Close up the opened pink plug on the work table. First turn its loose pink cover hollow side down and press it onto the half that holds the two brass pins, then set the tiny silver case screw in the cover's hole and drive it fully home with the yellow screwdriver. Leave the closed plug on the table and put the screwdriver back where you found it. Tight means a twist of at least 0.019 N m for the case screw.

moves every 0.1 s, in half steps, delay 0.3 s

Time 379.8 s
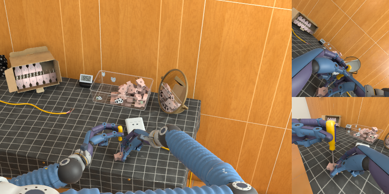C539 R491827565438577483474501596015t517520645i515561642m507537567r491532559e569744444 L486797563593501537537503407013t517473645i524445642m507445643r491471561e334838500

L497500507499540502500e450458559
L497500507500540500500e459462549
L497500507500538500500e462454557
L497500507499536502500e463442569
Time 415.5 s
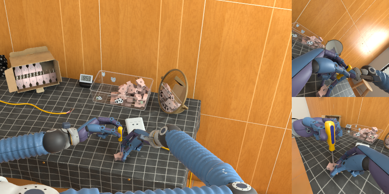C539 R491827565438577483474501596015t517520645i515562642m507537567r491532559e569744444 L486797564595501469469504405013t517473645i524445642m507445643r491471561e310812534

L501500507499536502500
L501500507501534503500
L501500507502534501500
L503500508502534501500
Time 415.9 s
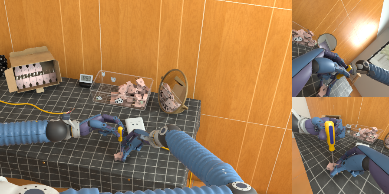C539 R491827565438577483474501596015t517520645i515561642m507537567r491532559e569744444 L486797564585501447447503415013t517473645i524445642m507445643r491471561e310795548

L504500506499534502500
L505500504499536502500
L505500504501538503500
L505498504502540501500
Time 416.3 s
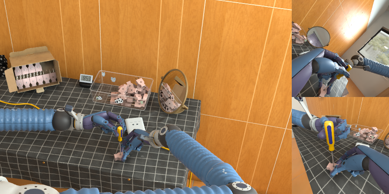C539 R491827565438577483474501596015t517520645i515561642m507537567r491532559e569744444 L486798565570501428428504430013t517473645i524445642m507445643r491471561e315781557

L505498504502536501500
L504498502501524503500
hold
hold
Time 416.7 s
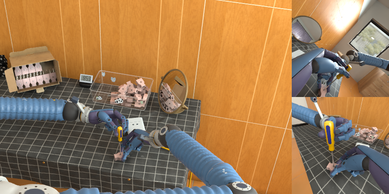C539 R491827565438577483474501596015t517520645i515561642m507537567r491532559e569744444 L487797565549501413413503451013t517473645i524445642m507445643r491471561e328771562

L496500500500500500500
hold
hold
L498494499
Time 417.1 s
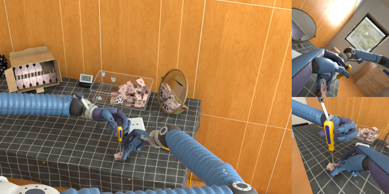C539 R491827565438577483474501596015t517520645i515561642m507537567r491532559e569744444 L487797565539502408408503461013t516473645i524445642m507445643r491471561e333768563

L498490499
L498486499
L496484498500496500500
L491490496500476500500
